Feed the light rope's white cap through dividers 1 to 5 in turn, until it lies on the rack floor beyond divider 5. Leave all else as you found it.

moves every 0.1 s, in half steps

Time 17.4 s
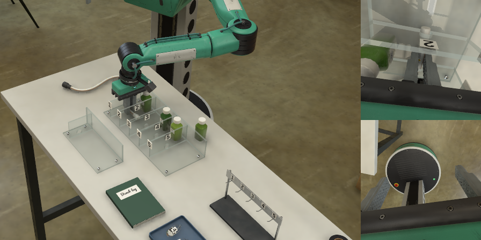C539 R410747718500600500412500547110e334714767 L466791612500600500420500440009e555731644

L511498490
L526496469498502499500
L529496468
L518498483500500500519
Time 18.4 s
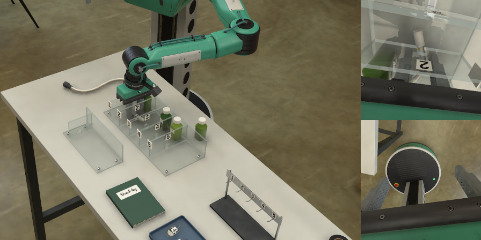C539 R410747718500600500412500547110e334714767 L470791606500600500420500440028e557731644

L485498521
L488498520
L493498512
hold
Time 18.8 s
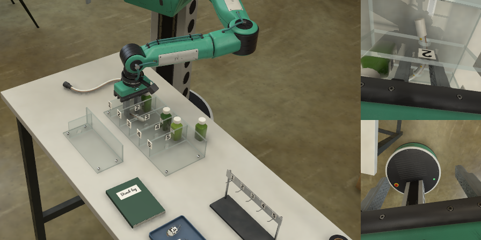C539 R410747718500600500412500547110e334714767 L468791610500600500420500440028e556732644

hold
L502498501500500500472
hold
hold
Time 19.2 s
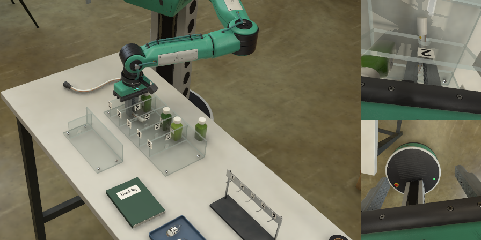C539 R410747718500600500412500547110e334714767 L468791609500600500420500440009e556732644

hold
L503500502
L511498490
L519496481
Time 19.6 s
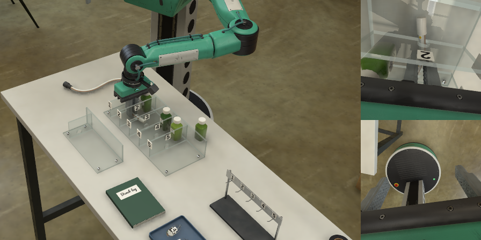C539 R410747718500600500412500547110e334714767 L469791608500600500420500440009e556732644

L517496484
L509498494499500497519
hold
hold
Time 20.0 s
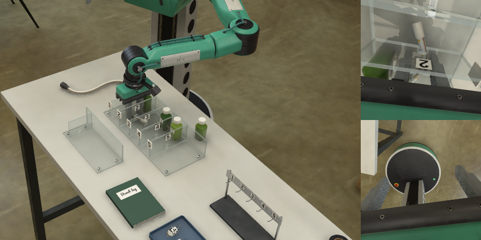C539 R410747718500600500412500547110e334714767 L470791607501600500420501440028e556732644

hold
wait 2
L500462504
L500426504499500502504
Re500500500 L500412504e498460499
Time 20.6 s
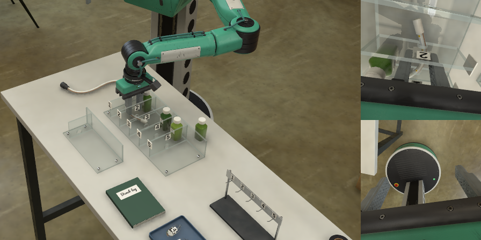C539 R410747718500600500412500547110e334714767 L470784607500600500420500440031e557729644

L505426503
L514448492
L524472480
L528494473501500498500
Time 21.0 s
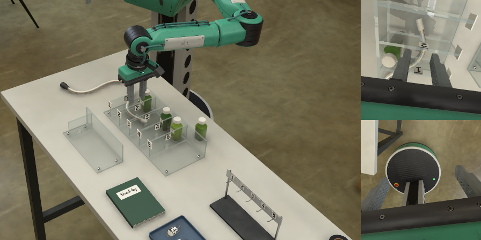C539 R410747718500600500412500547110e334714767 L473773605500600500420500440032e558724644

L527512474
L517542487
L507566497
L500572504
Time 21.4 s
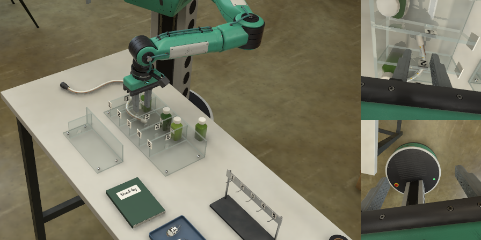C539 R410747718500600500412500547110e334714767 L476778601501600500420501440032e559727644

L500562504500500500500e494522499
L500544504
L501526503
L501512503
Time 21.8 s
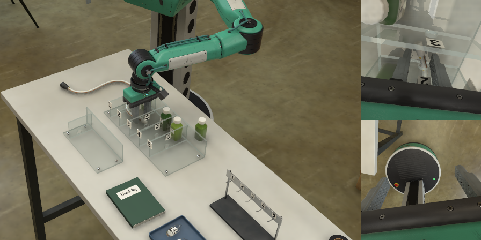C539 R410747718500600500412500547110e334713767 L476791602501600500420501440032e559731644

hold
hold
hold
L498498499505500503500
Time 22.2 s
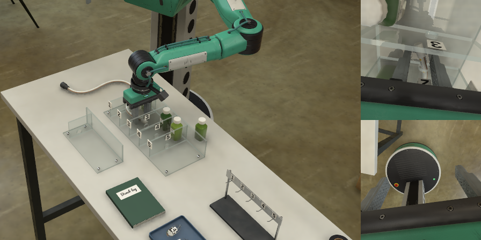C539 R410747718500600500412500547110e334713767 L476791602501600500420501440032e559731645

L497496498511500509500
L494496494515500514500
L496496495515500514500
hold
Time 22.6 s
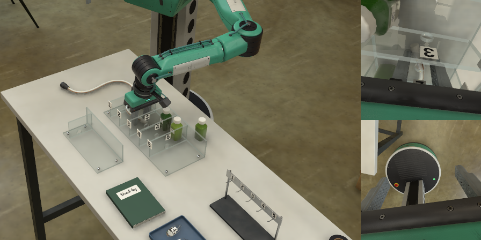C539 R410747718500600500412500547110e334713767 L475791600493599510420500440032e559733645

hold
hold
L499498502500500500468
hold
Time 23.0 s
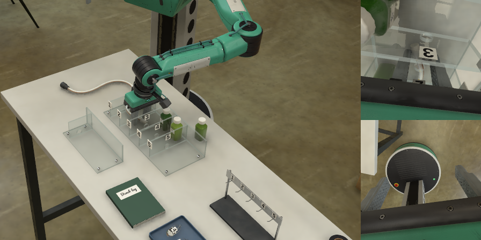C539 R410747718500600500412500547110e334713767 L475791600492599511420500440022e559733645

hold
hold
L503496499497500498500
L506496494487500490500
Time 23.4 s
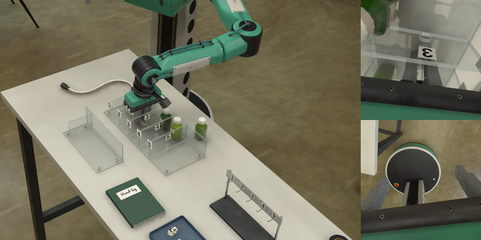C539 R410747718500600500412500547110e334713767 L475791600493599509420500440011e559733645

L509494489479500485500
L509494489484500488500
L508496491
L508500491498500499500
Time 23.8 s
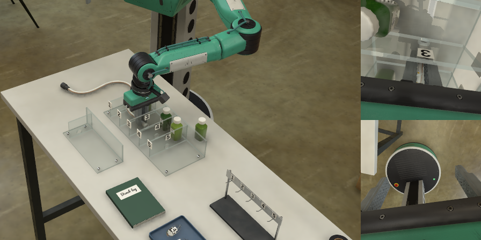C539 R410747718500600500412500547110e334713767 L477790598500600501420500440011e558731644

L508500491
L510498492
L510498492
L507498493
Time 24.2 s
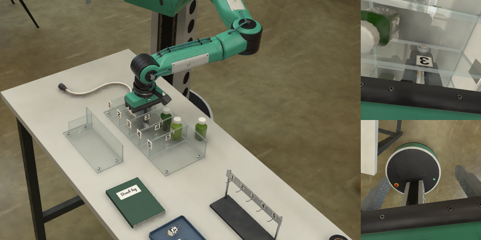C539 R410747718500600500412500547110e334713767 L478790596500600500420500440011e559731644

hold
L503498499
hold
hold
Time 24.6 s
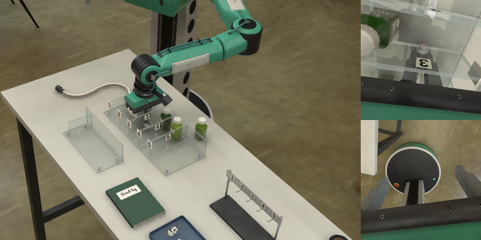C539 R410747718500600500412500547110e334713767 L478790595500600500420500440011e559732644

hold
hold
hold
hold
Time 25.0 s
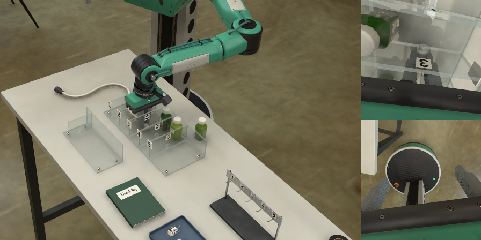C539 R410747718500600500412500547110e334713767 L478790595500600500420500440011e559732644

hold
hold
hold
hold
L500498500500500500517
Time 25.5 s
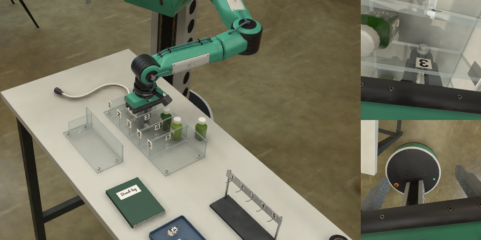C539 R410747718500600500412500547110e334713767 L478790595500600500420500440011e559732644

hold
L502498501
L501498503
hold
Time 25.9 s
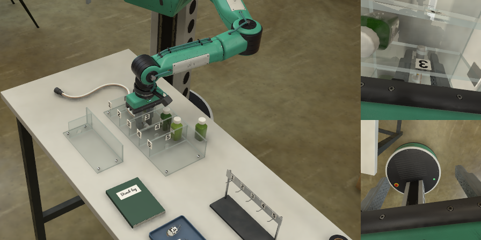C539 R410747718500600500412500547110e334713767 L479791595500600500420500440028e559732644

L492500514
L480502530
L477502533e488500497
L484500523e488498497
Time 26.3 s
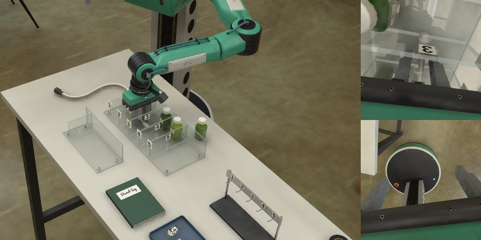C539 R410747718500600500412500547110e334713767 L475791600500600500420500440028e558732644

L493498512e494494499
Le492500498
hold
hold
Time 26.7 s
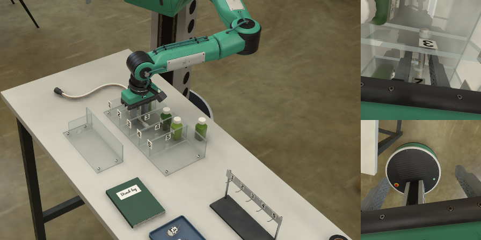C539 R410747718500600500412500547110e334713767 L474791600500600500420500440028e558731644

L501500503500500500471
hold
hold
hold
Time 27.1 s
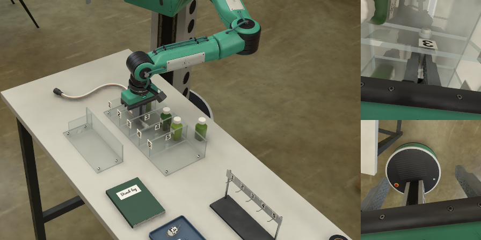C539 R410747718500600500412500547110e334713767 L474791600500600500420500440009e558731644

hold
L512496488
L528496470
L530496467
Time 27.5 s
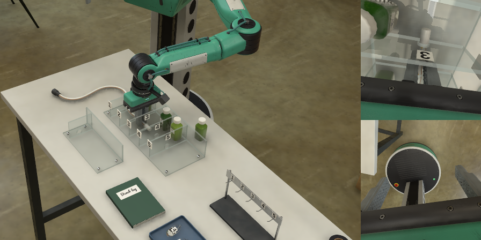C539 R410747718500600500412500547110e334713767 L477791596500600501420500440009e558731644

L518498483497500501519
hold
hold
hold
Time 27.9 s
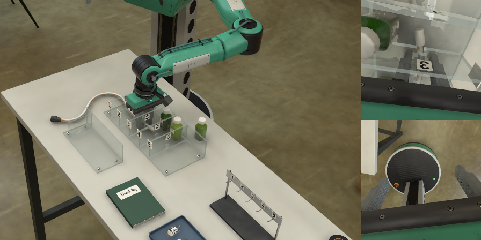C539 R410747718500600500412500547110e334713767 L479791595500600500420499440028e559731644

hold
hold
hold
L498460503
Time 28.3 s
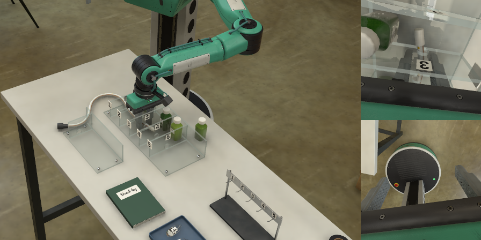C539 R410747718500600500412500547110e334713767 L479791595500600500420500440028e559731644

L497424505
L500410504500500500500
L505424503e496466500
L516448493
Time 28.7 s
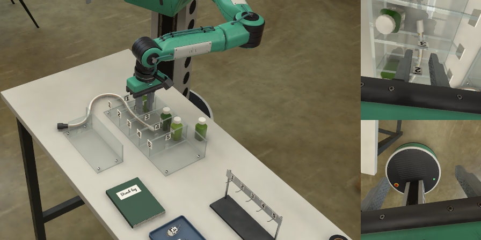C539 R410747718500600500412500547110e334713767 L479774595500600499420499440028e559725644

L525472482
L531496477
L528512477
L517540487
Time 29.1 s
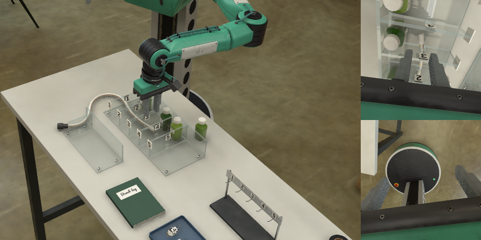C539 R410747718500600500412500547110e334713767 L484774591500600500420500440028e561724645

L505564496
L499570502
L498558503
L500540504e492514498
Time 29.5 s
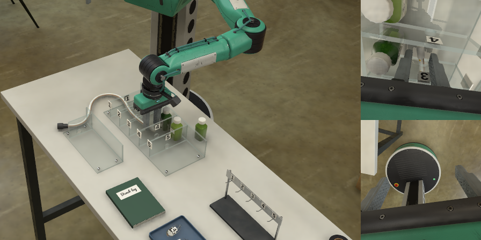C539 R410747718500600500412500547110e334713767 L484788590500600500420500440028e561730645

L500524504e492508498
L501510503e492504498
Le492504498
hold
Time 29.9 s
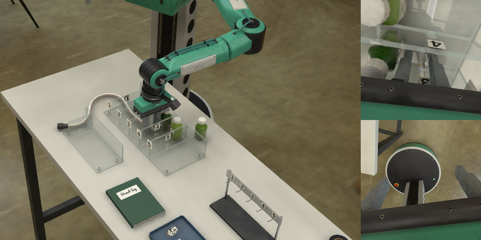C539 R410747718500600500412500547110e334713767 L485791590500600500420500440028e561731645

hold
hold
L496496500
L492498498
L491498495
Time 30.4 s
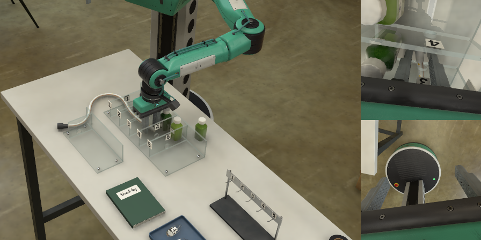C539 R410747718500600500412500547110e334713767 L484791590500600500420500440028e560731645

hold
hold
L501496503500500500472
hold
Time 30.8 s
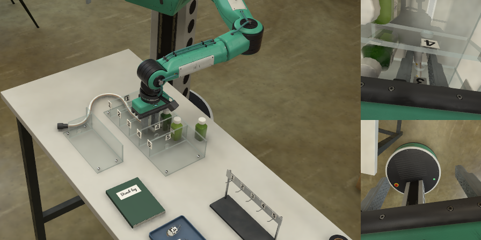C539 R410747718500600500412500547110e334713767 L483791589500600500420500440014e560731645

hold
hold
hold
L503498499
L505498496
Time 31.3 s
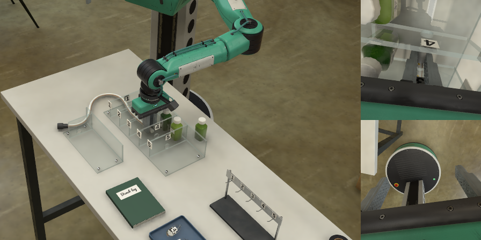C539 R410747718500600500412500547110e334713767 L483791589500600500420500440012e559731645

L507498493
L508498491
L508498491
L508498491
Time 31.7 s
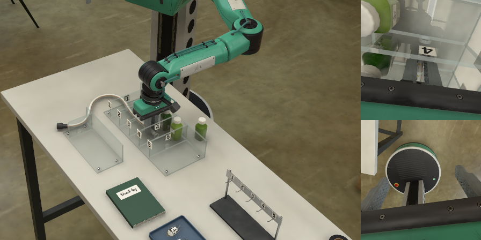C539 R410747718500600500412500547110e334713767 L484791587500600500420500440012e559731645

L508498491
L507498493
L507498493
L507498493
